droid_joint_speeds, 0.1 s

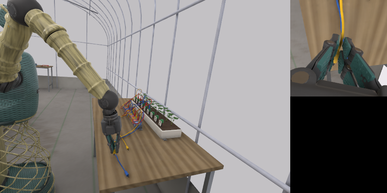R joints 151 38 -28 94 -14 -34 76, 641 -733 94, 17 -1 -99, 93 -34 17, 10. Torso joints 565. Base. Camera 486 -1358 498, 40 89 -23, 92 -39 10

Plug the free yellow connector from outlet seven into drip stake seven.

[0.27, -0.14, -0.10, 0.26, 0.28, 0.49, 0.34, 1.00, 0.000, 0.000, 0.000, 0.00]
